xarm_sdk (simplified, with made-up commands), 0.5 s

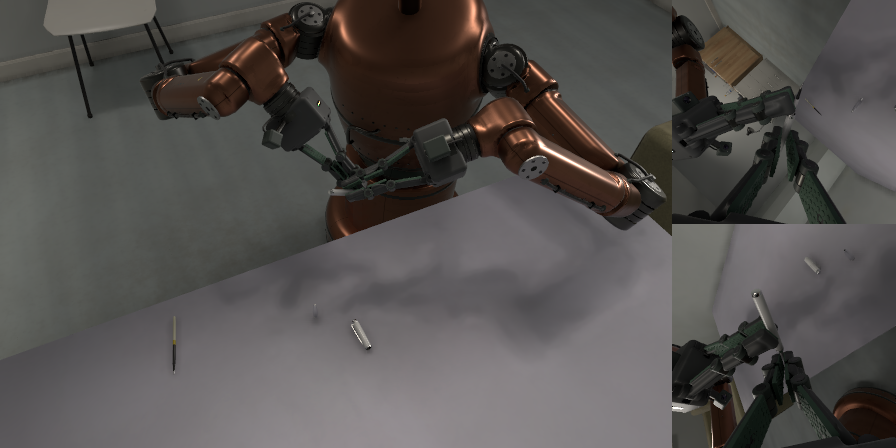R 626 42 926, 7 71 -70, 31 -68 -66, 4. L 665 56 956, 51 -79 -33, 64 61 -46, 10. Camera 1237 242 1585, -60 -23 -77, -36 93 -1
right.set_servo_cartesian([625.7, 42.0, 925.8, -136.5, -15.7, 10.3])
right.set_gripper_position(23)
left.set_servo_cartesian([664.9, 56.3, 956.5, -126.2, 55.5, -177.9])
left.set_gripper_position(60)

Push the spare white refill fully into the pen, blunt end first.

right.set_servo_cartesian([623.9, 42.4, 924.2, -136.4, -16.1, 9.9])
right.set_gripper_position(123)
left.set_servo_cartesian([663.0, 56.3, 955.1, -126.6, 55.2, -178.5])
left.set_gripper_position(0)
